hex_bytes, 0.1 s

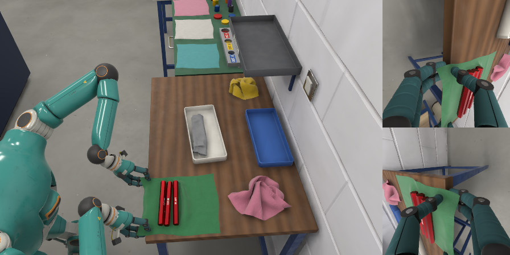R -178 1041 458, 61 79 5, -79 62 -6, 10, tips 0 -15 145, 12 12 146, -12 12 146. L -199 1042 669, 62 78 4, 78 -62 4, 9, tips 0 18 145, 12 -8 145, -12 -10 145. Base. Camera 1045, -1 74 68, 100 1 0

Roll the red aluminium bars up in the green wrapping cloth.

7F37F77F6800800800EDB8008008008008008008008008008008107EC800800800F30800800800800800800800800800800800800
